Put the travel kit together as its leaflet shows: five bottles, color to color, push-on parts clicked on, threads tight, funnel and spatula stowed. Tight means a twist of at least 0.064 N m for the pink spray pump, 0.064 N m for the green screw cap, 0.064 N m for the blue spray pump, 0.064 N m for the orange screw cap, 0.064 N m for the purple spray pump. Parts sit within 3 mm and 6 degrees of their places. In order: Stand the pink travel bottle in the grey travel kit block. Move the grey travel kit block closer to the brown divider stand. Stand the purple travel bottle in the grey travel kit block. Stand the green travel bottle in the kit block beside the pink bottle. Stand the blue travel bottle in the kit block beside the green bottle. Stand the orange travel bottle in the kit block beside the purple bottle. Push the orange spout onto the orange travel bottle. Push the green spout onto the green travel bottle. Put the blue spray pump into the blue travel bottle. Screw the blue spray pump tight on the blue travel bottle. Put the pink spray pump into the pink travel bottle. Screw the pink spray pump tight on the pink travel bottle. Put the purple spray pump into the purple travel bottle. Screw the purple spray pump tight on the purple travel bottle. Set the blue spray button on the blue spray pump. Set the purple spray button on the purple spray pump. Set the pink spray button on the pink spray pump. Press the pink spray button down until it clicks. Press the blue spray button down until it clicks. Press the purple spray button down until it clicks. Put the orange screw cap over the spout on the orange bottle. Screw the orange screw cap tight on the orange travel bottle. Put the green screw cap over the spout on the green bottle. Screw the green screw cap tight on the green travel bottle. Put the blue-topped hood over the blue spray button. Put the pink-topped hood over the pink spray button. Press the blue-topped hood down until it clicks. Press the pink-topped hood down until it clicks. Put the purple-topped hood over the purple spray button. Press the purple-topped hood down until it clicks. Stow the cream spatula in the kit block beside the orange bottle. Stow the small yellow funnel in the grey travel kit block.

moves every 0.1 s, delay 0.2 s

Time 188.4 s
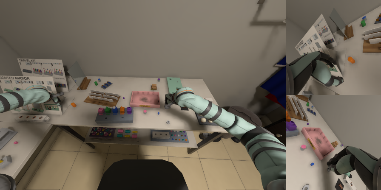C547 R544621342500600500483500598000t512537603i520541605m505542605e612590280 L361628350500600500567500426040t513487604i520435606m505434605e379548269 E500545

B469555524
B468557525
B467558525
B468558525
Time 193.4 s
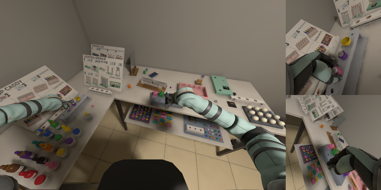C547 R544621343500600500483500599000t512536603i520541605m505542605e610590280 L364647353500600499567500426021t513480604i520446606m506445605e381561274 E500545

hold
Li499507498
hold
L501496499
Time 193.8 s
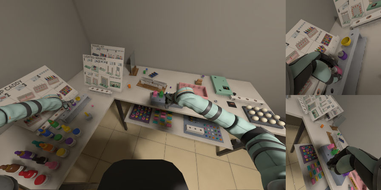C547 R544621343500600500483500599000t512536603i520541605m505542605e610590280 L364647353500600500567500426020t513479604i520447606m506445605e381561274 E500545

L501489499
L501480499
L501470499
L502462497
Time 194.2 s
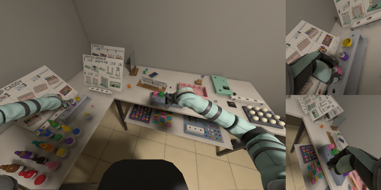C547 R544621343500600500483500599000t512536603i520541605m505542605e610590280 L365644353500600500567500426020t513479604i520447605m506446605e380560273 E500545

L508462494500504500500
L516468490500508500500
L525479485500512500500
L531490480500516500500e494485485
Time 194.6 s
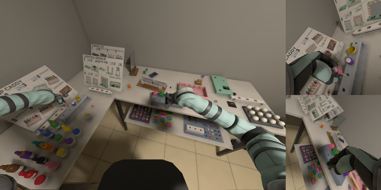C547 R544621343500600500483500599000t512536603i520541605m505542605e610590280 L367630351500600500564500423020t513479604i520447605m506446605e377551268 E500545

L534494479500517500500e496486485
L534495479500517499500
L534496479499517499500
L535495479499518500500
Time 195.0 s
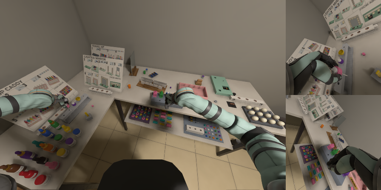C547 R544621343500600500483500599000t512536603i520541605m505542605e610590280 L380625343499600501544501410020t513479604i520447605m506446605e374543261 E500545

L535495478500518500500
L534495478500517499500
L534495479500517499500
L534495479500518499500
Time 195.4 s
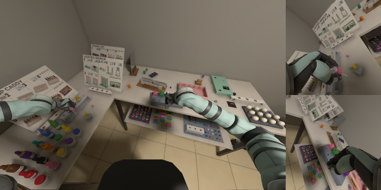C547 R544621343500600500483500599000t512536603i520541605m505542605e610591280 L395623334499600501519501402020t513479604i520447605m506446605e373539255 E500545

L533495480499517499500
L530496481499515500500t502488497m499505498
L524497485500512500500
L517497490500508499500
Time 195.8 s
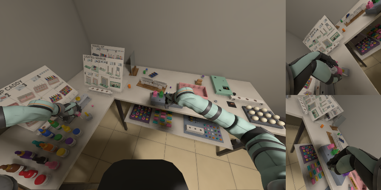C547 R544621343500600500483500599000t512536603i520541605m505542605e610591280 L410621325499600500491500400020t513479604i520447605m506446605e372537251 E500545

L509498494500504499500
L502498497500502500500
hold
hold
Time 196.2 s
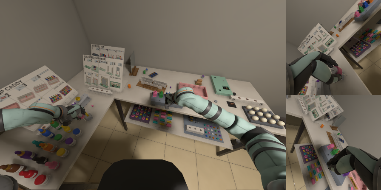C547 R544621343500600500483500599000t512536603i520541605m505542605e610591280 L415621322500600501482501402020t513479604i520447605m505446605e372536250 E500545

L501499499 B500500499
B504497493
B512492480
B520486466
B526481454
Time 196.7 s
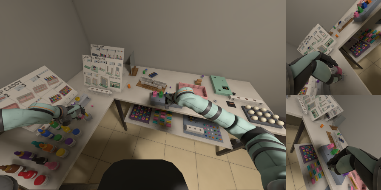C547 R545620344500600501483500599000t512536603i520541605m505542605e612591281 L415621323500600501482501402020t513479604i520447605m505446605e374536255 E500545

B532476443
B536473435
B538471431
B539470429
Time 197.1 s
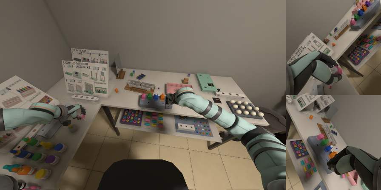C547 R545621344500600500483500599000t512536603i520541605m505542605e612590281 L416621323500600501482501402020t513479604i520447605m505446605e373536251 E500545

B538470431
R501498497 B536472435
B532476442
B527480451
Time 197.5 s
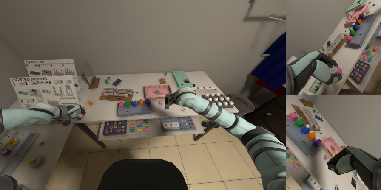C547 R544621343500600500483500599000t512536603i520541605m505542605e611590279 L415621322500600500482500402020t513479604i520447605m505446605e373536250 E500545

B521485463
Rt500501500 B513491477
B505496491
hold
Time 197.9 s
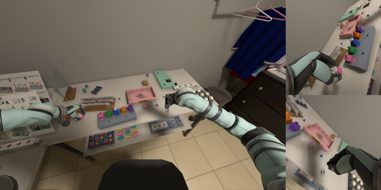C547 R544621342499600500483500598000t512536603i520541605m505542605e609590278 L414621321499600500482500402020t513479604i520447605m505446605e371536248 E500545

Rt500500499
hold
hold
Rt500501500
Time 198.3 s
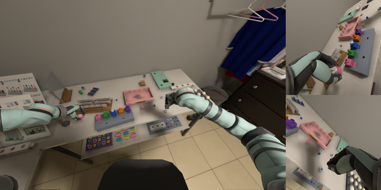C547 R544620343500600500483500599000t512536603i520541605m505542605e611591280 L415621322500600501482501402020t513479604i520447605m505446605e372536250 E500545

hold
hold
hold
L500498498
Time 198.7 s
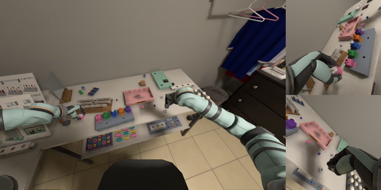C547 R544621343500600500483500599000t512536603i520541605m505542605e610590280 L415621322500600500482500402020t513479604i520447605m505446605e372536250 E500545

hold
Le499504499
Le498509496
Le498511495
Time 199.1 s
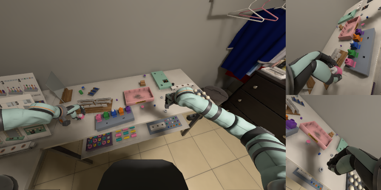C547 R544621343500600500483500599000t512536603i520541605m505542605e610591280 L415621322500600501482501402020t513479604i520447605m505446605e372536251 E500545

Le498511495
Le497512493
Le498515494
L501499499e498518493
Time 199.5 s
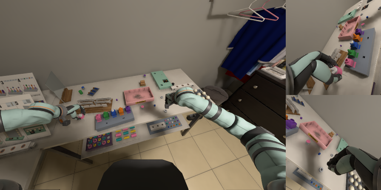C547 R544621343500600500483500599000t512536603i520541605m505542605e610590280 L415621322500600500482500402020t513479604i520447605m505446605e371540248 E500545

Le498520492
Le498521491
Le499520492
hold
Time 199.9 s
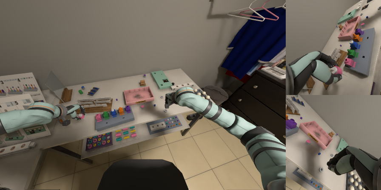C547 R544620343500600500483500599000t512536603i520541605m505542605e610590280 L415621322500600500482500402020t513479604i520447605m505446605e370549243 E500545

hold
hold
R492503500502500501500 L503498503500494500500
R481507500504499501500 L505498506500487500500
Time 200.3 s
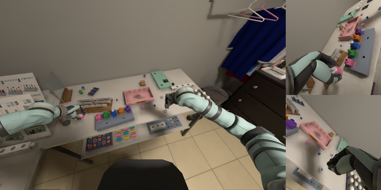C547 R544621343500600500483500599000t512536603i520541605m505542605e610590280 L415621322500600500482500402020t513479604i520447605m505446605e370552242 E500545

R469511499505498501500 L506498507500484500500
R460514499507498501500 L506497507500483500500
R455516498509498502500 L506497507500482500500
R452517498509498502500 L506497507500482500500
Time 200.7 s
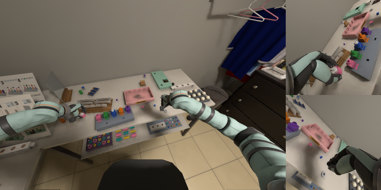C547 R536624344499600505481495598000t512536603i520541605m505542605e604595281 L416621325500600500499500400020t513479604i520447605m505446605e370558245 E500545

R451518498509498502500e464516503 L507497507500483501500
R451518498510498503500e465513503 L507497507501483501500
R452518498510498503500e464511502 L506497507501482500500t500488497
R452518498509498503500e462509501 L506498507500482500500
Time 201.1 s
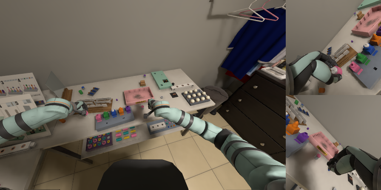C547 R515632344496598518479482596000t512536603i520541605m505542605e589604283 L419620328500600500526500403020t513479604i520447605m505446605e374568252 E500545

R452517498509498503500e462506501 L507497507500483500500
R456517499508498502500 L507497507500483500500
R470519499506498502500 L506497507500482500500
R485520499 L506497507500482500500
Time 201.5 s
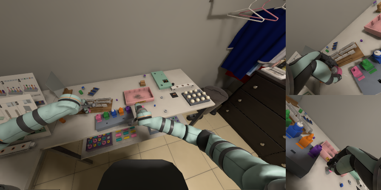C547 R493641344492595531477468592000t512536603i520541605m505542605e572608283 L421620332500600500551500414020t512479604i520447605m505446605e378575260 E500545

R496517499501499501500 L507497507500483501500
R500512499 L508498507500483501500
R501510499 L507502507500484500500
R501509499 L505507505501487500500
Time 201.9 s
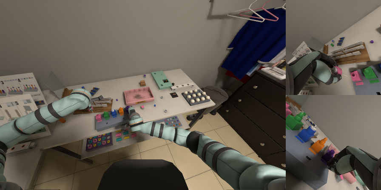C547 R484651344490593536476463590000t512536603i520541605m505542605e564609282 L424619336500600500574500433020t512479604i520447605m505445605e387581272 E500545

R501504499 L502511502501492500500t502488497
Rt501502500i499497499m500497499 L501512500500497500500
Rm500496498 L501508500
hold
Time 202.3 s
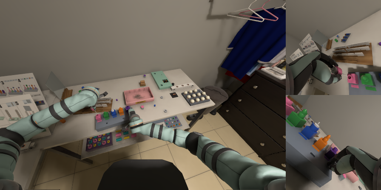C547 R483653344490593536476462589000t512538602i520541605m505543606e563610282 L425623338500600500584500446020t512479604i520447605m505445605e390583275 E500545

Rt501502500
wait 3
Rt501502500
hold
hold
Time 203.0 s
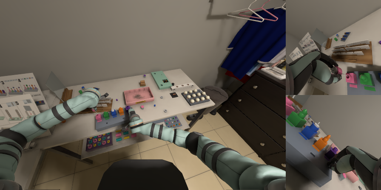C547 R483653344490593536476462589000t512539603i520541605m505543606e563610282 L426625338500600500584500446020t512479604i520447605m505446605e390584275 E500545

hold
hold
L500498500
hold
hold
L501499500
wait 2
L500502499501500501500
L500506497501500502500t503488497i498507498
L500507498501500501500
L500508499
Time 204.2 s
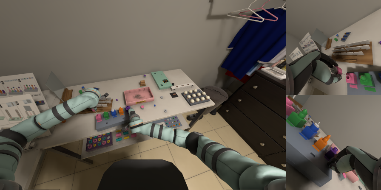C547 R483653344490593536476462589000t512539603i520541605m505543606e563610282 L425626339500600501584501446020t512479604i520447605m505446605e390584275 E500545

L501510499
L501512499
L500515500
L500517500
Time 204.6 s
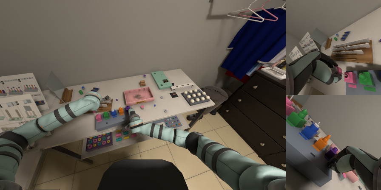C547 R483653344490593536476462589000t512539603i520541605m505543606e563610282 L425630338499600501584502446020t514479604i520447606m505446605e391586274 E500545

L501516500t500488497
L501513499
L500508499
L501505500
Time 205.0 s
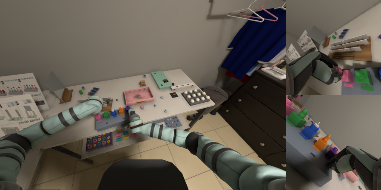C547 R483653344490593536476462589000t512539603i520541605m505543606e563610282 L425638338499600501584502446020t514479604i520447606m505446605e392589273 E500545

L501504500
L501503499
L500503500
L500503500
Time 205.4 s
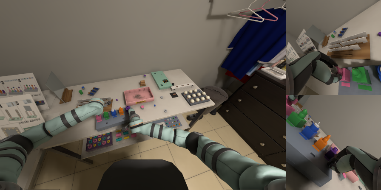C547 R483653344490593536476462589000t512539603i520541605m505543606e563610282 L425641338499600501584502446020t513479604i519447606m505446605e393591272 E500545

L501502499
L501500499
hold
hold
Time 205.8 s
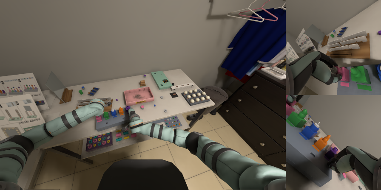C547 R483653344490593536476462589000t512540603i520541605m505543606e563610282 L425643338499600501584502446020t513479604i520447605m505446605e393591272 E500545

L500500500499500500500
L501500500498501499500
L501500500499508499500
L501500500500517500500
L501500499500528500500
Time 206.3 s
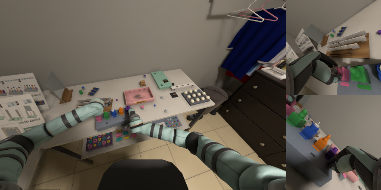C547 R483653344490593536476462589000t512540603i520541605m505543606e563610282 L425643338500600500583500444020t513479604i519447605m505446605e393591272 E500545

L501500499499536500500
L501500499499540500500
L501500499500541499500
L501500499500540499500
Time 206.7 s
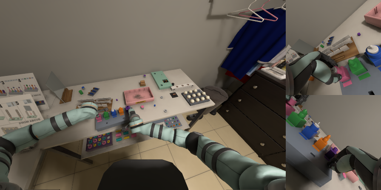C547 R483653344490593536476462589000t512540603i520541605m505543606e563610282 L425643338499600500550500414020t513479604i519447605m505446605e386584268 E500545

L501500499499540500500
L501500499499540500500t500488497m500504499e490470501
L501500499499540499500
L501500499500537499500
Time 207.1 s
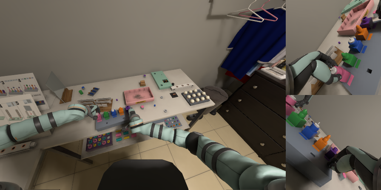C547 R483653344490593536476462589000t512540603i520541605m505543606e563610282 L426643338499600499491499400020t513479604i519447605m505446605e379573264 E500545

L501500499500532499500
L499500500499530500500
L499500501500529500500
L500500500500529500500
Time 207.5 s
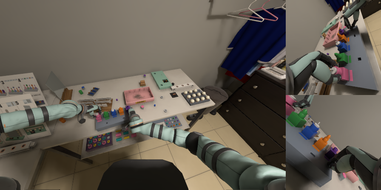C547 R483653344490593536476462589000t512540603i520541605m505543606e563610282 L426643338499600499442499419020t512479604i519447605m505445605e377561268 E500545

L501500499500533500500
L501500500500538499500
L500500500499540499500
L501500500499540500500
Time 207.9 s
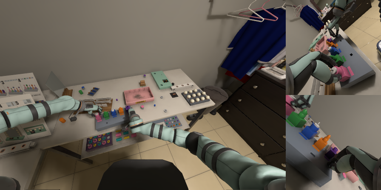C547 R483653344490593536476462589000t512540603i520541605m505543606e563610282 L426643338499600500411499455020t512479604i519447605m505445605e379562271 E500545

L501500500500540500500
L501500499500540500500e522507527
L501500500499540501500
L501500500499541501500
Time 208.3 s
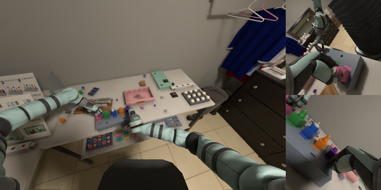C547 R483653344490593536476462589000t512540603i520541605m505543606e563610282 L425643338500600500402500522020t512479604i519447605m505445605e388570282 E500545

L501500499500541500500
L501500500500540500500
L500500500500534501500
L501499500500526501500t501490498i500506499
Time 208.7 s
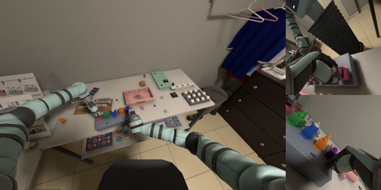C547 R483653344490593536476462589000t512540603i520541605m505543606e563610282 L425643337501600500427500569020t512479604i519447605m505445605e396572290 E500545

L501499500499515501500t500495499i500503499m500502499
L501500500499506501500t500501500i499500500m500499500
Li499499500
Lt500502500i499498500m500498500
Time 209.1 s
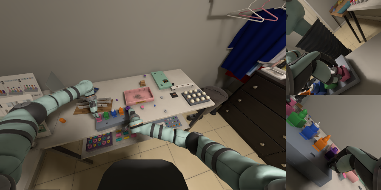C547 R483653344490593536476462589000t512540603i520541605m505543606e563610282 L425643337500600499453500588021t513480604i520446606m505445605e403573295 E500545

Lt500502500i500498500m500498500
Lt500503500i500497500m500497500
hold
Lt500501500i500498500m500497500
Lt500499500i500497499
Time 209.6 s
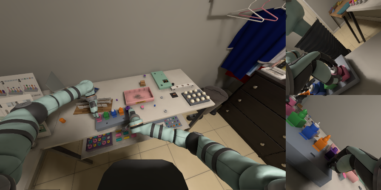C547 R483653344490593536476462589000t512540603i520541605m505543606e563610282 L425644337499600499454500589026t512482604i519443606m505442605e403573295 E500545

hold
Li501498500
hold
hold
